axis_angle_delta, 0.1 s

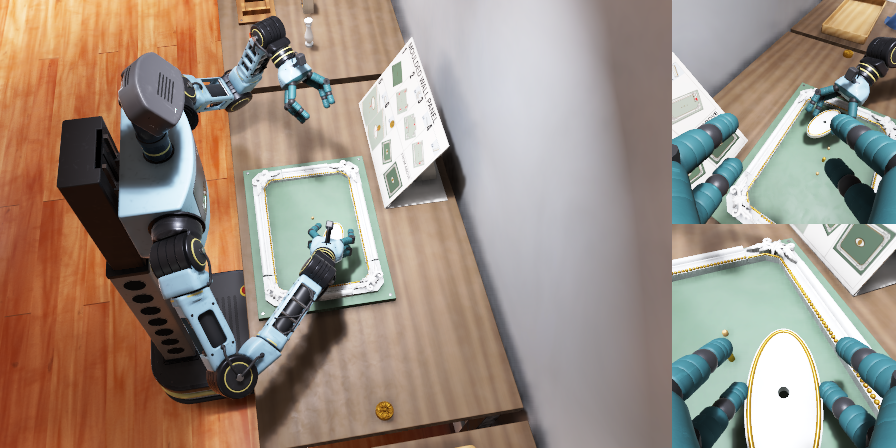R 432 -73 94, 30 76 -58, 93 -37 0, 71, tips 19 -43 131, 19 44 131, -19 34 132, -19 -35 131. L 424 155 348, 42 -74 -53, -87 -50 0, 63, tips 19 40 131, 19 -39 131, -19 -39 131, -19 39 131. Base. Camera 291 -883 1486, 9 52 -85, 99 -17 1

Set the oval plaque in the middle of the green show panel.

right position: -2.4 4.6 -0.1; rotation: 0.00 0.00 1.00 13.0; gripper: 7.1; thumb: 0.0 0.0 0.0; index: 0.0 0.0 0.0; middle: 0.0 -1.9 -0.3; ring: 0.0 1.9 -0.3
left position: 0.0 0.0 0.0; rotation: -0.87 0.22 -0.44 0.1; gripper: 6.3; thumb: 0.0 0.0 0.0; index: 0.0 0.0 0.0; middle: 0.0 0.0 0.0; ring: 0.0 0.1 0.0
base: 0.0 0.0 0.0
